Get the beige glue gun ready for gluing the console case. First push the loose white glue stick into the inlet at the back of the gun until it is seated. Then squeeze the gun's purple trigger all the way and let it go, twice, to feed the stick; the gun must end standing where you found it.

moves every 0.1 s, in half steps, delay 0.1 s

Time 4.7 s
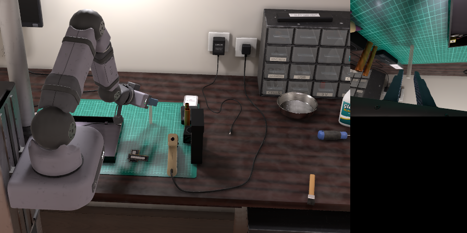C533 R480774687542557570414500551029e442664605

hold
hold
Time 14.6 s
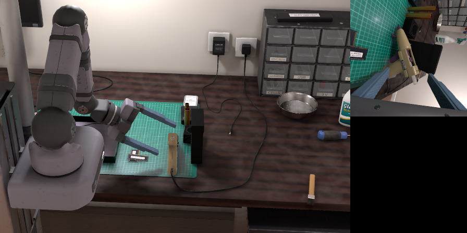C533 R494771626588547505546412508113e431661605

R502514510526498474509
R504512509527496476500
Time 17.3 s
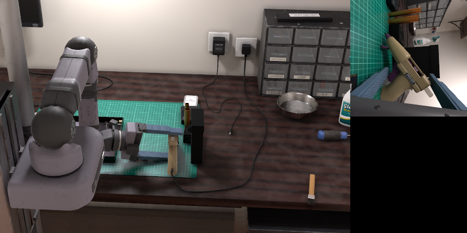C533 R503780631597520517522404482108e434689617

R499506492487500501490
R501508487482500503490
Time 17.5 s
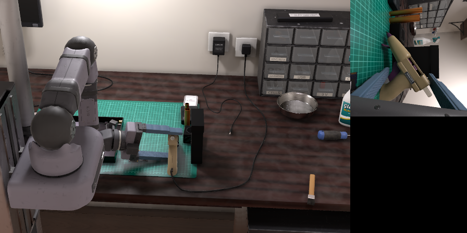C533 R503780630597519516522403486104e434689617

R501508487484500502490
R499510487488502503490
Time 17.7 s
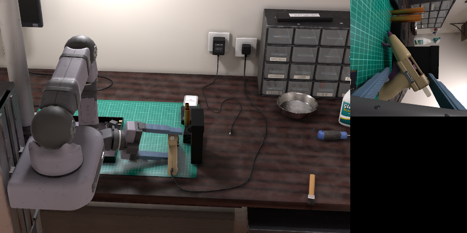C533 R503779630597520516522403489102e434688616

R499512487490502502490
hold
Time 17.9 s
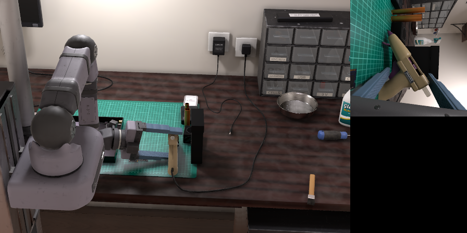C533 R503779630597520515522403490101e434688616

hold
R499508498501500502509
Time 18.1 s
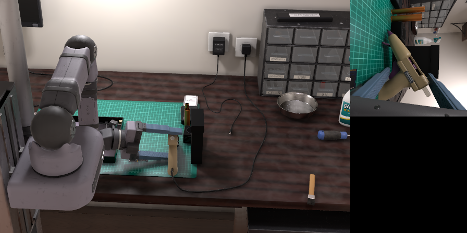C533 R503779630597520515522403489101e434688616

R500506504510500503500
R499504509509498501509
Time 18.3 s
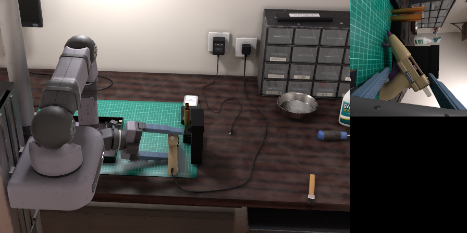C533 R503780629597520515522403488105e434688616

R499502509509500501509
R500500504504500500509
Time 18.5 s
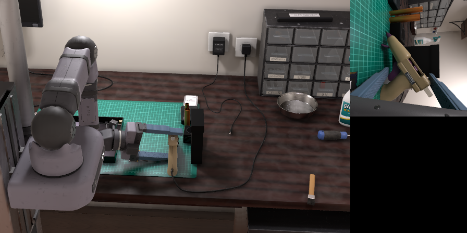C533 R503780630597520516522404484107e434689617

hold
R499500503502500499509
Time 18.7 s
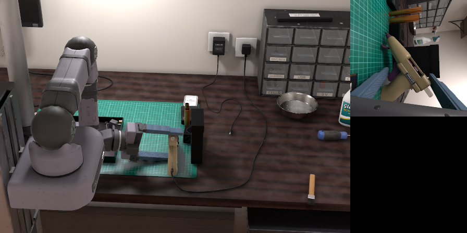C533 R503780631597520516522404483108e434689617

hold
hold
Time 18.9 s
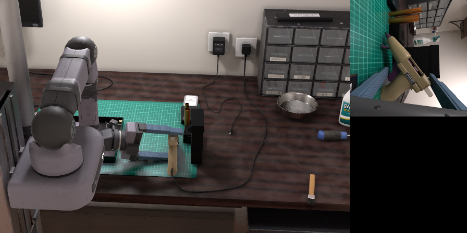C533 R503780631597519516522404483108e434689617

R499502498496500502490
R500502496492500501500
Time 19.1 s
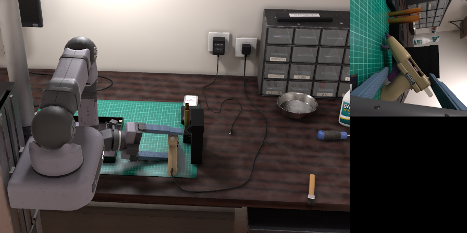C533 R503780631597519516522404483108e434689617

R501506493486498502490
R501506487484500502490
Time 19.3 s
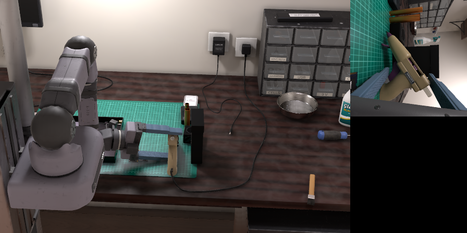C533 R503780630597520516522403487103e434688616

R501508487486500502490
R501510487490500502490
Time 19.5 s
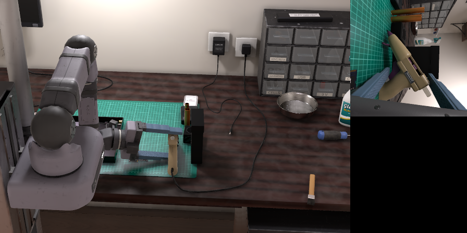C533 R503779630597521515523403490101e434687616

R499510487492502501490
R500510489
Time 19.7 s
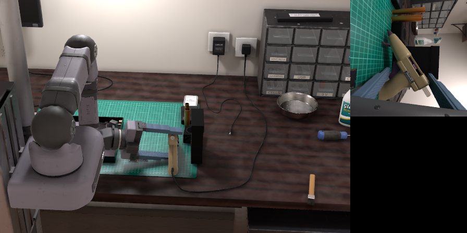C533 R503779630597521516522403490101e435687616

hold
R500510489490500502500
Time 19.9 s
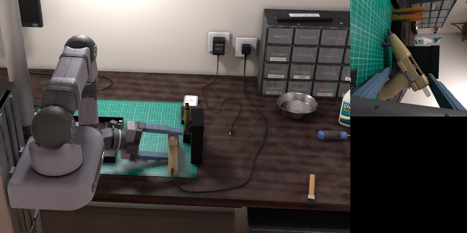C533 R503779630597520515522403489101e434688616

hold
R501510491492500501509
R501508497501500502500
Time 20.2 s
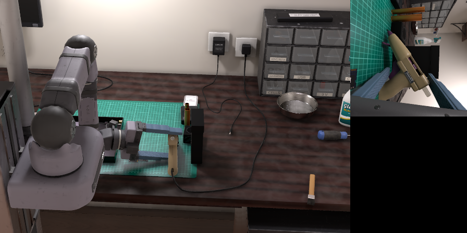C533 R503779630597520516522403489104e434688616

R500506504509500501509
R499502509511500500509
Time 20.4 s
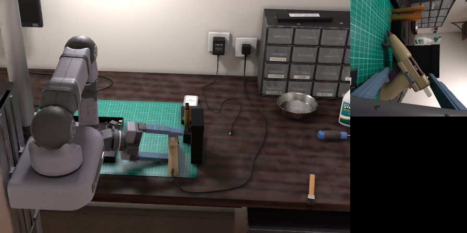C533 R503780630597520516522404486107e434689616

R499500507506500500510
R500500504504500500500
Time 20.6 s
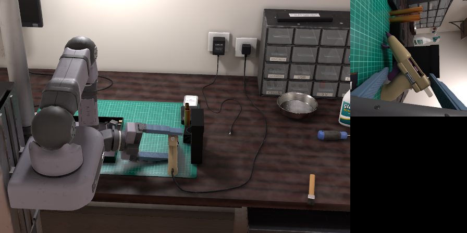C533 R503779630597519516521404484115e434689617

R500506504
R491504504
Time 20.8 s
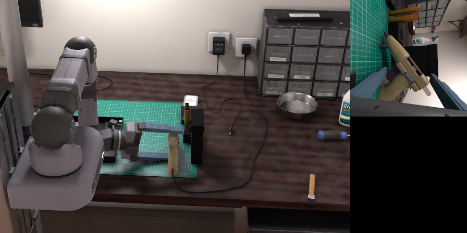C533 R503779630597519516521404483116e434689617

R479502502503498503503
R461496494
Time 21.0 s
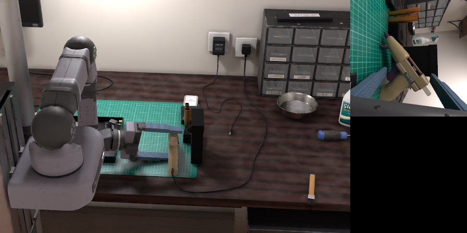C533 R503779630597518516521404483118e434689617

R446486489500498504507
R443470488498500512500
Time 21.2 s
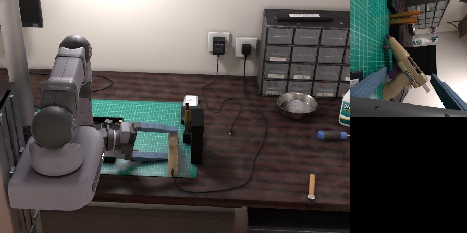C533 R498778630597519517522404482125e430688617

R451460490497502519500
R459454491495502526500
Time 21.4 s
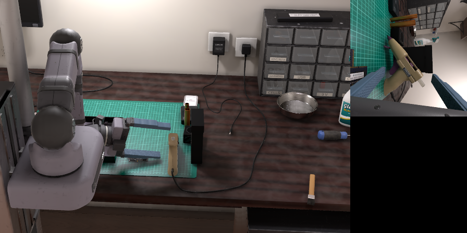C533 R491773628595526517529406484125e423677614

R467454492496500532503
R476462495496500528500
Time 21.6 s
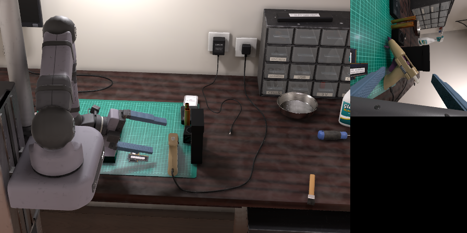C533 R487768628591537516540409485128e422665607

R483474496495500519500
R493486499497500510500
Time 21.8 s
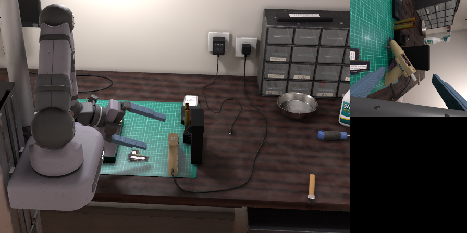C533 R485765627589543516545412486128e422660604

R498496501
hold
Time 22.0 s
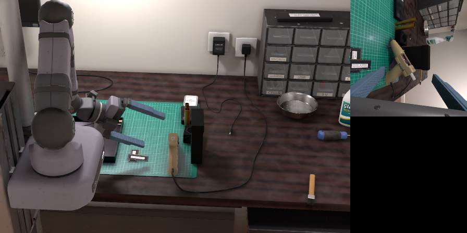C533 R484764627587546516548413487128e423656601

hold
hold
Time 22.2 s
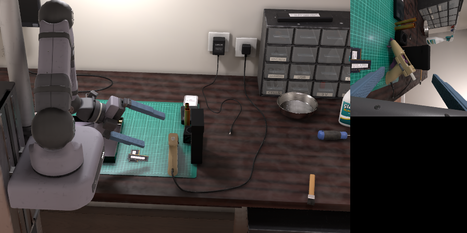C533 R484764627588546516548413487128e423656601

hold
hold
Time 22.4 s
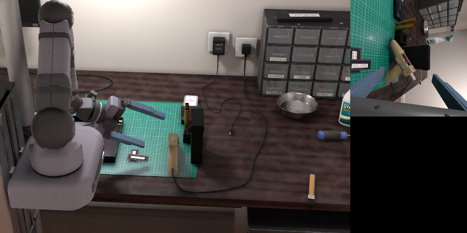C533 R484764627588546516548413487128e423656601

hold
hold
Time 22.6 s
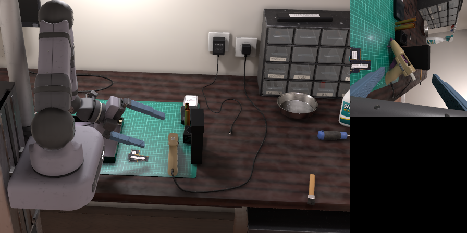C533 R484764627588546516548413487128e423656601

hold
hold
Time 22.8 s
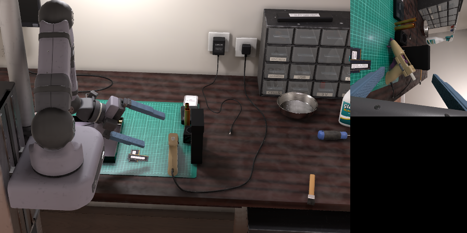C533 R484764627588546516548413487128e423656601

done
